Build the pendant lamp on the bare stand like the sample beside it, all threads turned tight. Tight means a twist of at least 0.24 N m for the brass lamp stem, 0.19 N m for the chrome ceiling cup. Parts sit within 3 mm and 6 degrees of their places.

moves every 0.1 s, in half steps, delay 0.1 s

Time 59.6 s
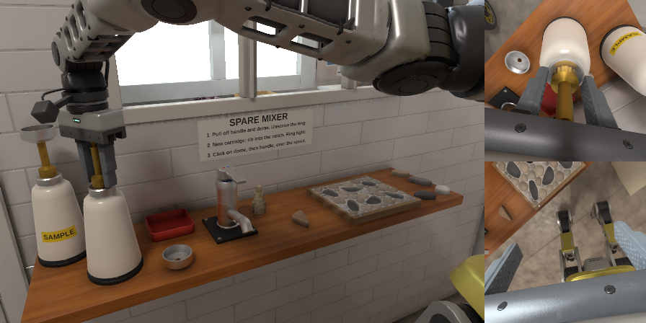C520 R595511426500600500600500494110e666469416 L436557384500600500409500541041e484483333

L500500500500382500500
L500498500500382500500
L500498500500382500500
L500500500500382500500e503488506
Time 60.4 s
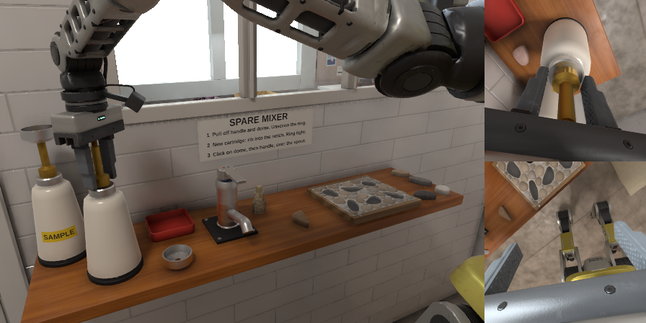C520 R595511426500600500600500494110e666469416 L436557384500600500479500402041e486477338

L500500500500382500500
L500500500502382501500e504484514
L500500500502382501500
L502500501500382500500
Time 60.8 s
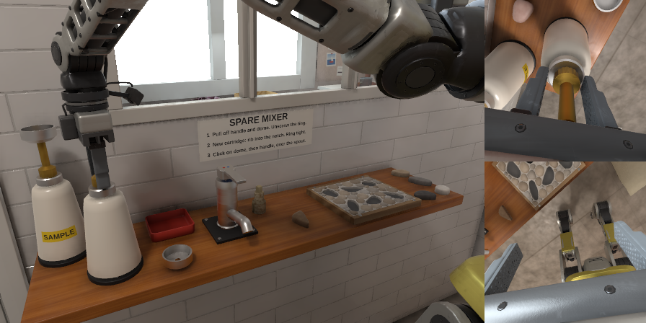C520 R595511426500600500600500494110e666470416 L436557384500600500571500430041e487471342

L500500500500382500500
L500500500500382500493
L500500500501384498500e506484523
L500500500500400500467
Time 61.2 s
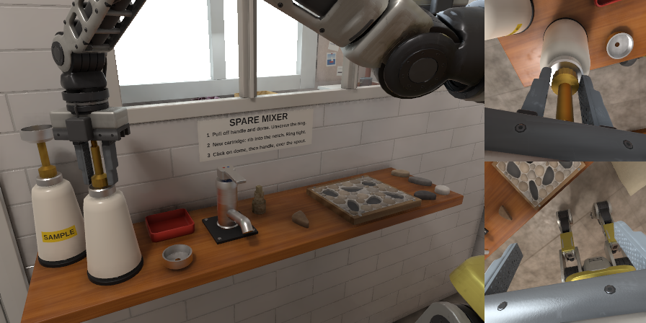C520 R595511426500600500600500494110e666470416 L436557384500600500600500500034e488467347

L500500500500480500500
L501500498500568500500
L501500498500610500500
L501500498500618500500e492524468
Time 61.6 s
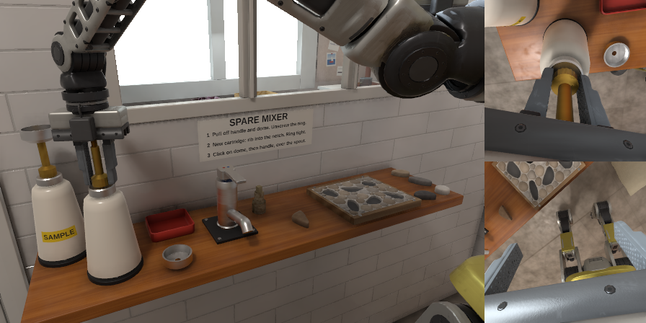C520 R595511426500600500600500494110e666470416 L436557384500600500599500483030e488467347

L498500499500618500500
L498500499500618500500
L498500499500618500500
L498500499500618500500
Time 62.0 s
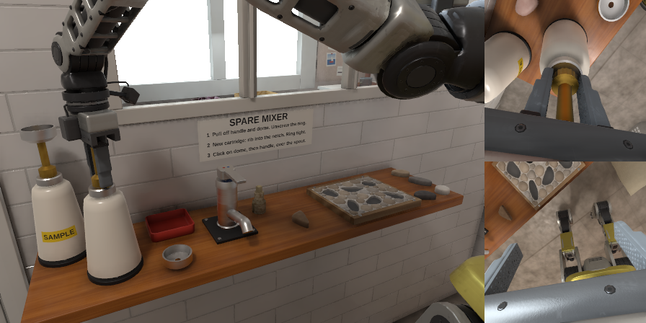C520 R595511426500600500600500494110e666470416 L437557384500600500549500413030e487472341

L497500501500618500500
L497500501500618500500e494524481
L496500503500618500500
L496500503502618501500
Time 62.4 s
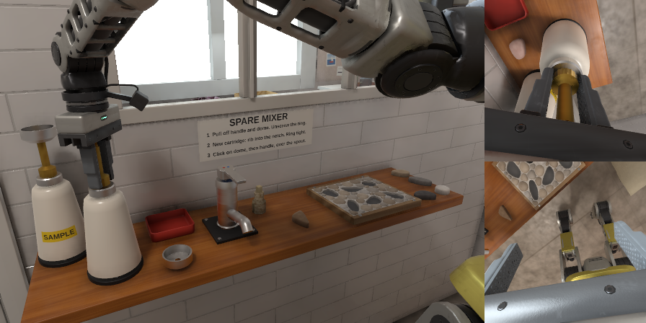C520 R595511426500600500600500494110e666469416 L437557383501600499463500407030e485477337

L496500503502618501500
L496500503502618501500
L497500505502618501500e496522486
L497500505502618501500
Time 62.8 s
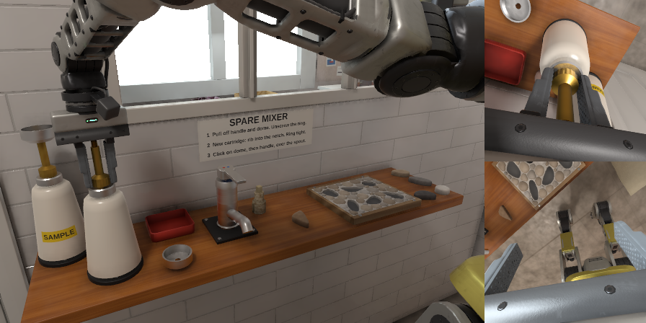C520 R595511426500600500600500494110e666469416 L437557383500600499405500470030e485481335

L499500506503618499500
L500500504501618498500
L500500504501618498500
L502500505501618498500e498520492
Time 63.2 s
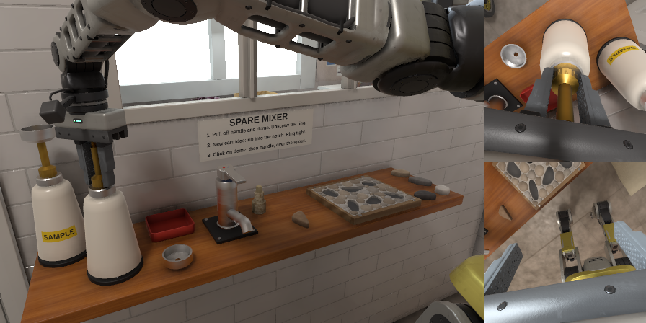C520 R595511426500600500600500494110e666469416 L436557383500600499411500546030e485483333

L502500505501618498500
L503500504501618498500
L503500504501618498500
L503500504501618498500
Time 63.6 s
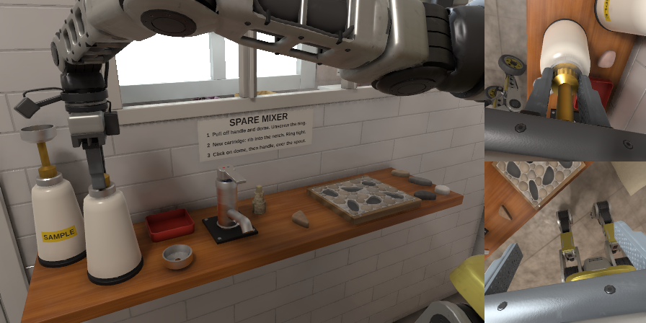C520 R595511426500600500600500494110e666469416 L436557384499600500490500600030e484487332

L504500502500618500500e497514496
L504500502500610500500
L504500502498570499500
L502500501498526499500
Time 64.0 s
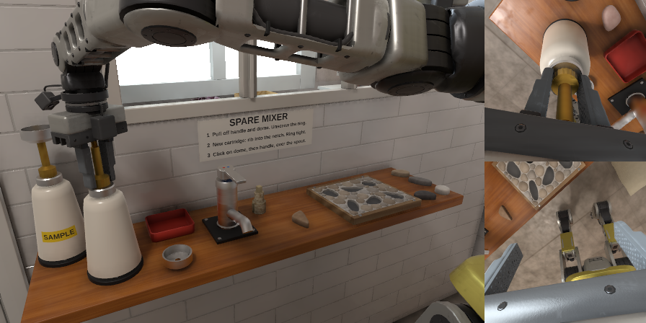C520 R595511426500600500600500494110e666469416 L436557384500600500560500580030e484489331

hold
hold
L503500499500450500511
L503500499500400500500e502492501
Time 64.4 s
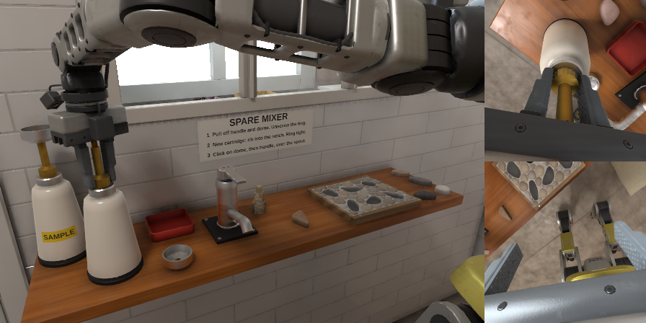C520 R595511426500600500600500494110e666469416 L436557384500600500550500587039e484488331

L500500500500382500500
L500500500500382500500
L500500500500382500500e501492503
L500498500500382500500
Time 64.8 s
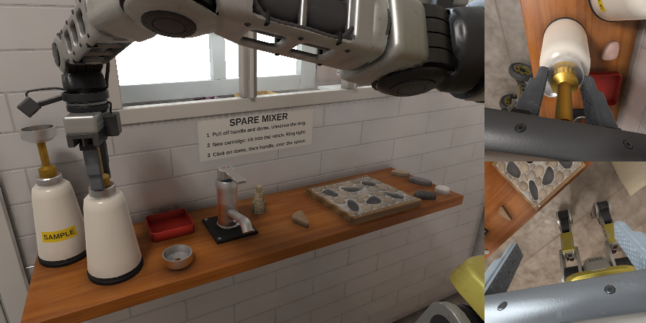C520 R595511426500600500600500494110e666469416 L436557384500600500464500593041e484486332

L500500500500382500500
L500500500502382501500
L500500500502382501500
L500500500500382500500e502490505
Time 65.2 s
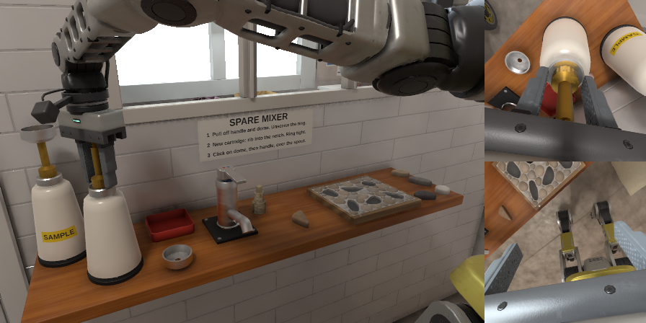C520 R595511426500600500600500494110e666469416 L436557384500600500409500541041e484484333

L500500500500382500500
L500500500500382500500
L500498500500382500500
L500500500500382500500
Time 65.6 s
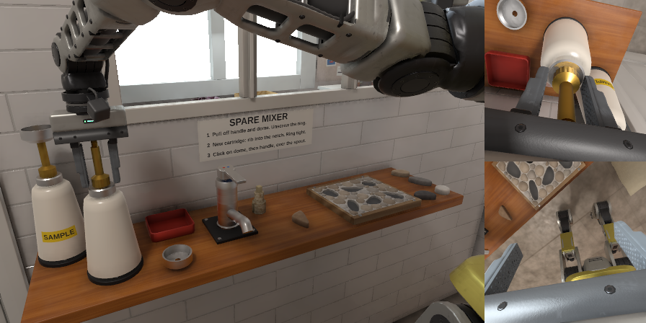C520 R595511426500600500600500494110e666469416 L436557384500600500416500445041e485479336

L498500499500382500500e502488508
L498500499500382500500
L500500500500382500500
L500500500499384502500
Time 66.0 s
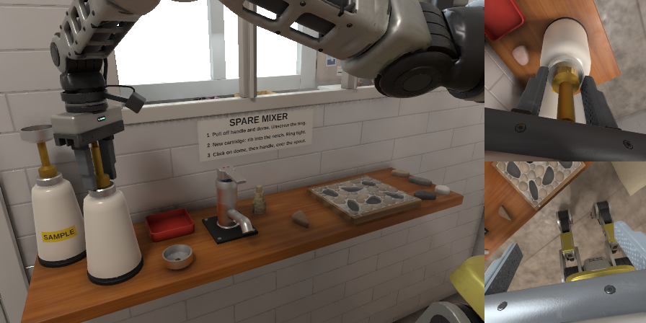C520 R595511426500600500600500494110e666469416 L436557384500600500490500400041e486476338

L502500501500384500500
L500500500500382500500
L500500500500382500500e505482516
L500500500500382500500
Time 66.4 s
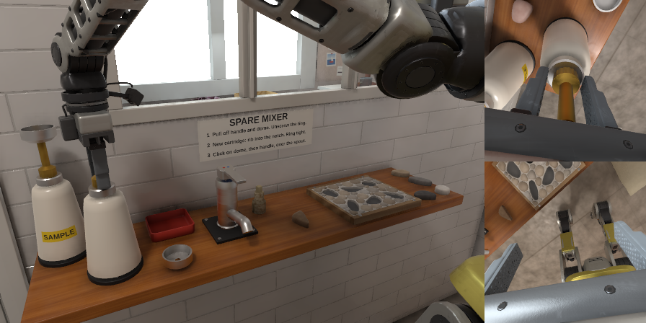C520 R595511426500600500600500494110e666469416 L436557384500600500571500429041e487471342

L500500500500382500500
L500500500500382500493
L500500500500382500500e506482523
L500500500500400500461
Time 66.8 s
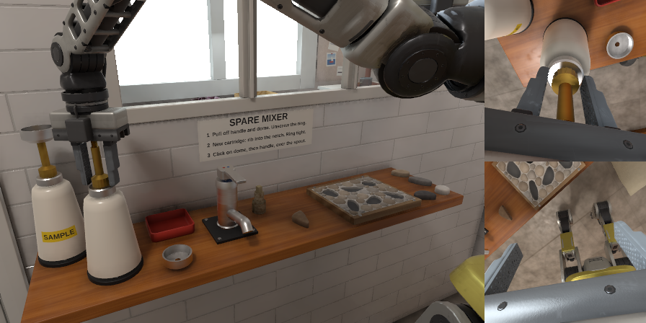C520 R595511426500600500600500494110e666469416 L436558384500600500600500500033e488468347

L500500500500482500500
L500500500500570500500
L500500500500610500500
L500500500500618500500e494524469
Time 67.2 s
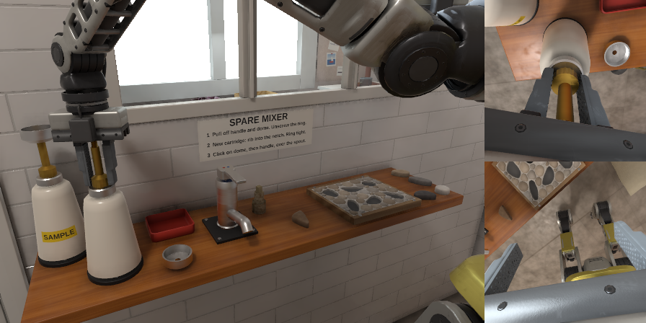C520 R595511426500600500600500494110e666469416 L436558384500600500600500494029e488467348

L500500500500618500500
L500500500500618500500
L500500500500618500500
L497500501500618500500
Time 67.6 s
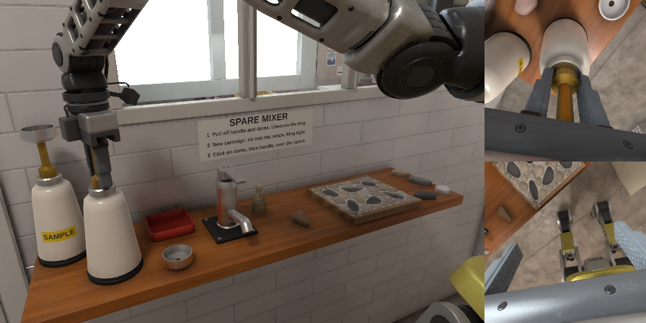C520 R595511426500600500600500494110e666470416 L437558384500600500549500413029e486473341

L497500501500618500500e494524481
L497500501500618500500
L497500501500618500500
L499500502500618500500
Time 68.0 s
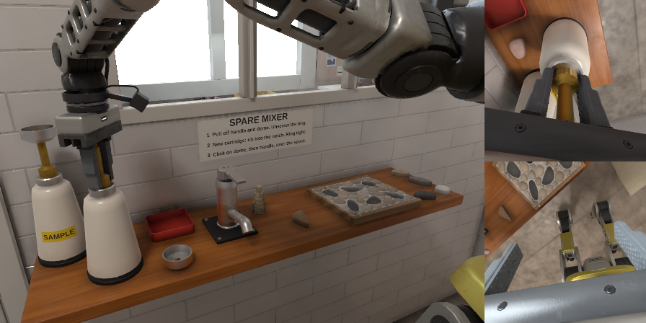C520 R595511426500600500600500494110e666470416 L437558383500600500473500404029e486476338

L498500504500616500500
L498500504500616500500e495522488
L498500504500618500500
L498500504500618500500
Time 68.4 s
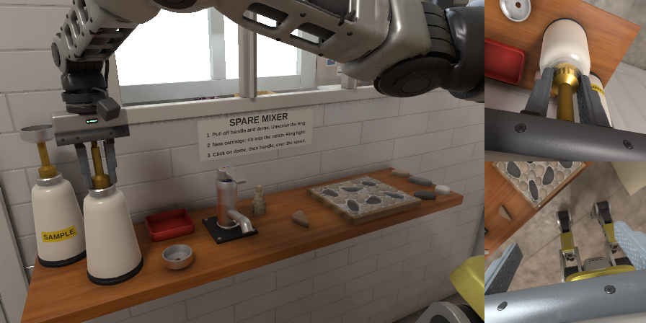C520 R595511426500600500600500494110e666469416 L436558383500600500405500470029e485481335

L498500504500618500500
L500500504500618500500
L500500504501618498500e498520492
L500500504501618498500
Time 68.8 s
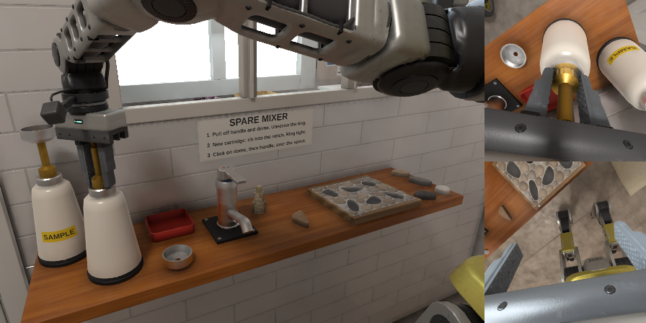C520 R595511426500600500600500494110e666469416 L436558383500600499411500546029e485483334

L501500503501618498500
L501500503501620498500
L501500503501620498500e498516495
L501500503500618500500
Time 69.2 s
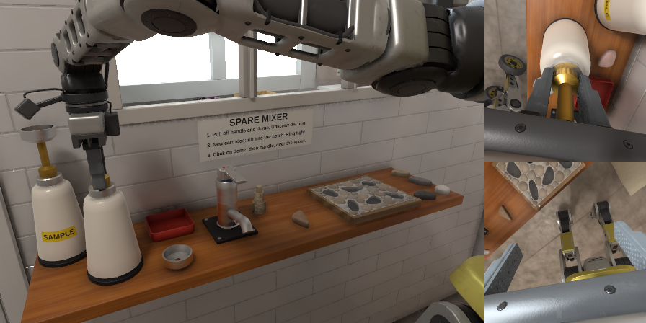C520 R595511426500600500600500494110e666470416 L436558384500600500480500598029e484486332

L501500503500618500500
L502500501500610500500
L502500501500568500500
L502500501500524500500
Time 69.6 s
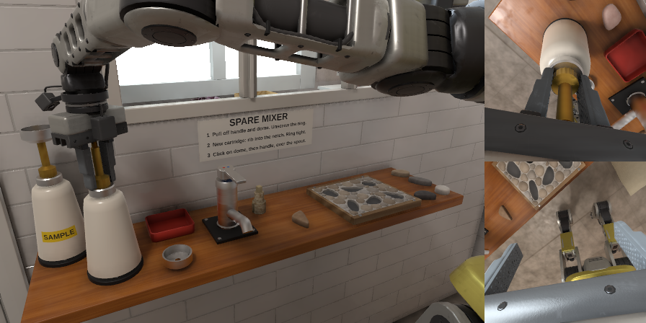C520 R595511426500600500600500494110e666470416 L436558384500600500560500580029e484489331

hold
hold
L502500501500454500511e501500498
L502500501500408500500
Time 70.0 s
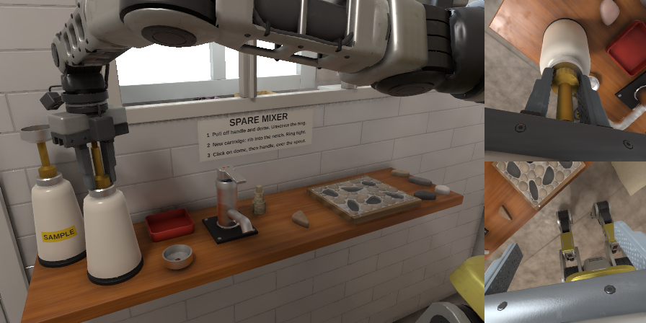C520 R595511426500600500600500494110e666469416 L436558384500600500550500586041e484489331

L500500500500392500500
L498500499500390500500e501492503
L498498499500390500500
L500500500500390500500
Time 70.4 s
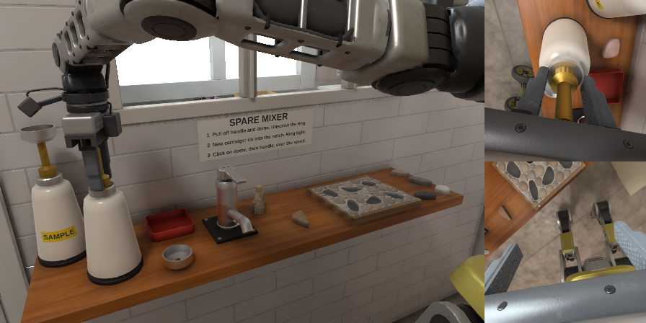C520 R595511426500600500600500494110e666469416 L436558384500600500471500596040e484487332

L500500500500390500500
L500500500500390500500e500494504
L500500500500390500500
L500500500502390501500
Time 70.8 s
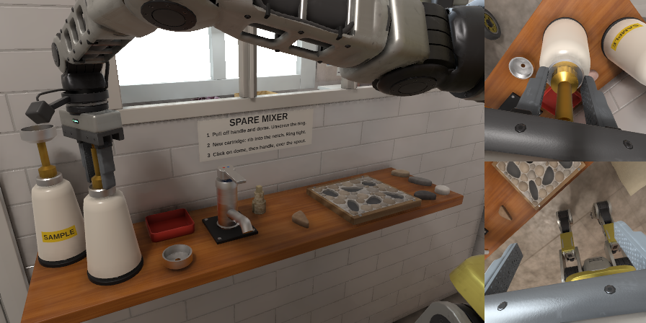C520 R595511426500600500600500494110e666469416 L436558384500600500415500552040e484485333

L500500500500390500500
L500500500500392500500
L500500500500392500500
L500498500500390500500e502490505
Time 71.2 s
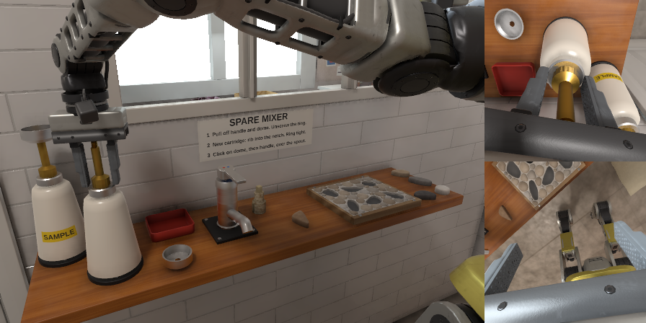C520 R595511426500600500600500494110e666469416 L436558384500600500407500463040e485480335

L500498500500390500500
L500500500500390500500
L500500500500390500500
L500500500499390502500
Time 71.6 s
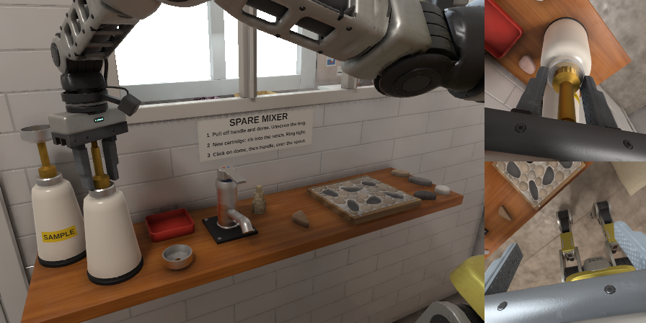C520 R595511426500600500600500494110e666469416 L436558384500600500465500406040e485477337

L500500500499390502500e503484511
L500500500500392500500
L500500500500392500500
L500500500500390500494
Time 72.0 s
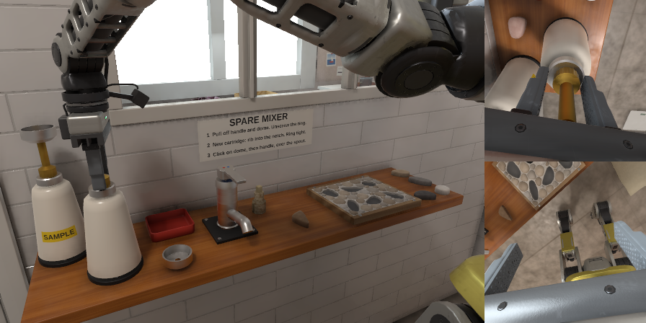C520 R595511426500600500600500494110e666469416 L436558384500600500545500411040e486473341

L500500500500390500500
L500500500500406500461
L500500500500482500500e501500498
L499500502502564501500
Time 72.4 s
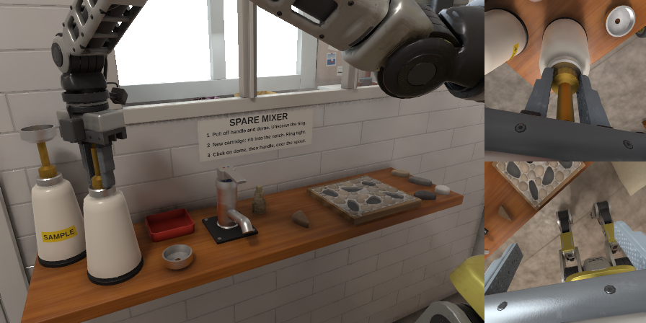C520 R595511426500600500600500494110e666469416 L436558384500600499587500451029e487470344

L499500502502604501500
L499500502500610500500
L499500502500610500500
L499500502500610500500e494524481
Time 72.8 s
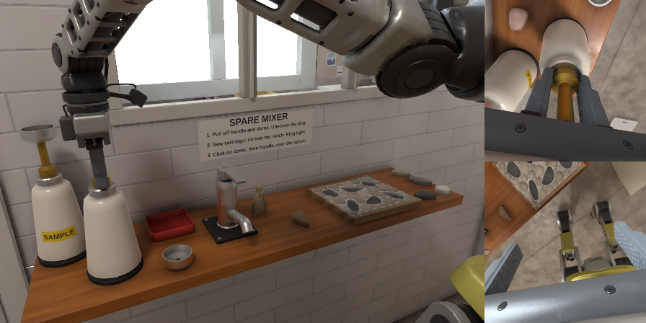C520 R595511426500600500600500494110e666469416 L437558384500600500522500402029e486474339

L499500502500612500500
L499500502500612500500
L499500502500610500500
L498500504500610500500
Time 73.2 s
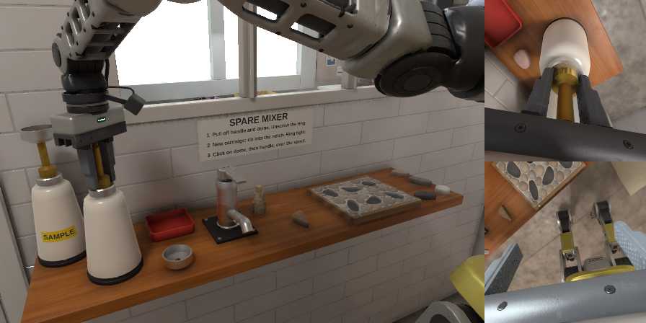C520 R595511426500600500600500494110e666469416 L437558383500600500451500413029e485478337

L498500504500610500500
L498500504500610500500e497522489
L498500504500612500500
L498500504500612500500
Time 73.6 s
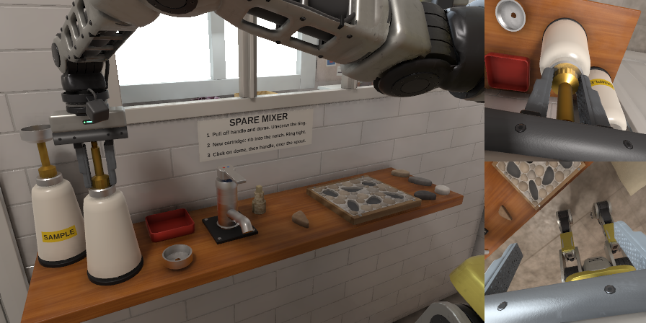C520 R595511426500600500600500494110e666470416 L436558383500600500403500477029e485481335

L500500504500610500500
L500500504500610500500
L500500504501610498500e497518494
L501500503501610498500
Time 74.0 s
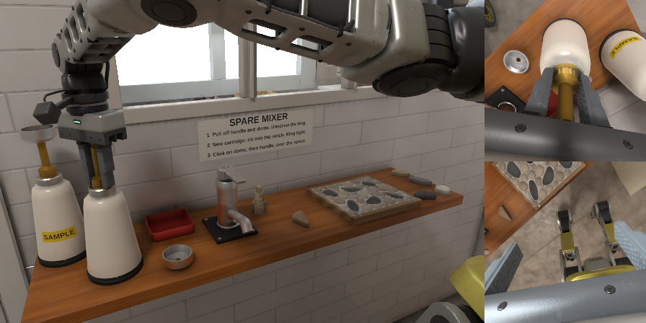C520 R595511426500600500600500494110e666469416 L436558383500600500423500564029e484485333

L501500503500612500500
L501500503500612500500
L501500503500612500500e497516496
L501500503500612500500
